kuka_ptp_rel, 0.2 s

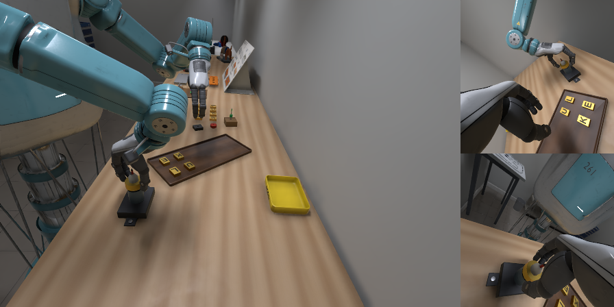R joints 91 -11 -133 41 -30 88 42, 427 -6 76, 0 0 -100, -100 8 0, 45, tips 15 16 124, 21 77 126, 4 77 125. L joints 26 44 -12 119 66 -86 -13, 429 244 170, 0 0 -100, -66 76 0, 33, tips 15 -22 125, 21 -70 125, 4 -71 125. Torso joints 386. Base. Camera 776 -279 423, -33 78 -53, 89 45 9

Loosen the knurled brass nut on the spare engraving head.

R: PTP_REL {A1 -0.56, A2 10.01, A3 9.50, A4 11.67, A5 -5.16, A6 -11.34, A7 19.42}
R: GRIP(45.3)
L: PTP_REL {A1 -0.19, A2 0.11, A3 0.19, A4 -0.03, A5 0.15, A6 0.10, A7 -0.16}
L: GRIP(33.0)
